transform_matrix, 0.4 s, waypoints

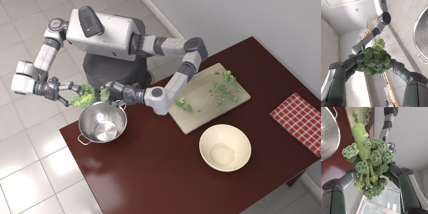R 703 105 390, -17 95 -24, -30 19 94, 43, tips 0 -40 145, 12 17 147, -12 23 146. L 651 204 371, 2 -99 -17, 29 16 -94, 57, tips 0 43 145, 12 -28 146, -12 -35 146. Camera 1453 614 1587, -54 -11 -83, -23 97 2
right matrix: -0.939 -0.297 -0.174 0.703 -0.236 0.186 0.954 0.105 -0.251 0.936 -0.245 0.390; gripper: 0.043; thumb: 0.000 -0.040 0.145; index: 0.012 0.017 0.147; middle: -0.012 0.023 0.146
left matrix: -0.956 0.292 0.020 0.651 0.030 0.164 -0.986 0.204 -0.291 -0.942 -0.166 0.371; gripper: 0.057; thumb: 0.000 0.043 0.145; index: 0.012 -0.028 0.146; middle: -0.012 -0.035 0.146

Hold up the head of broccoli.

right matrix: -0.955 -0.246 -0.167 0.702 -0.220 0.202 0.955 0.105 -0.201 0.948 -0.247 0.392; gripper: 0.028; thumb: 0.000 -0.006 0.135; index: 0.012 -0.011 0.134; middle: -0.012 -0.004 0.136
left matrix: -0.943 0.333 0.001 0.650 0.066 0.190 -0.980 0.203 -0.326 -0.924 -0.201 0.367; gripper: 0.042; thumb: 0.000 0.007 0.136; index: 0.012 -0.004 0.138; middle: -0.012 -0.010 0.140
